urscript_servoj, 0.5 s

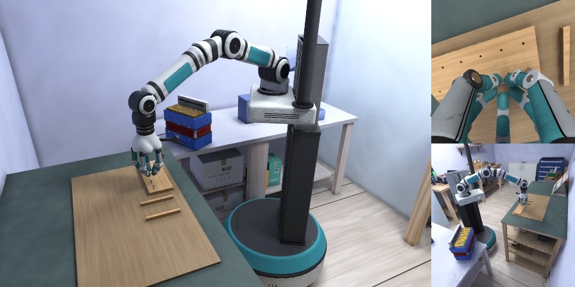R joints -52 59 56 0 65 2, 494 560 919, 0 0 -100, 64 77 0, 16, tips 0 -16 147, 16 -5 146, 10 13 147, -10 13 147, -16 -5 147. Torso joints 693. Base. Camera 129 1509 1510, 12 -89 -44, -99 -13 -1
servoj([-0.9100, 1.0285, 0.9811, 0.0011, 1.1267, 0.0360])
rq_move(228)
set_thumb([0.000, -0.016, 0.147])
set_index([0.016, -0.005, 0.146])
set_middle([0.010, 0.013, 0.147])
set_ring([-0.010, 0.013, 0.147])
set_little([-0.016, -0.005, 0.147])
set_torso([0.693])
set_base([0.000, 0.000, 0.0000])

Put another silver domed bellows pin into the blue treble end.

servoj([-0.9219, 1.0717, 0.9458, 0.0011, 1.1192, 0.0475])
rq_move(229)
set_thumb([0.000, -0.017, 0.146])
set_index([0.016, -0.006, 0.146])
set_middle([0.010, 0.014, 0.147])
set_ring([-0.009, 0.013, 0.147])
set_little([-0.015, -0.005, 0.146])
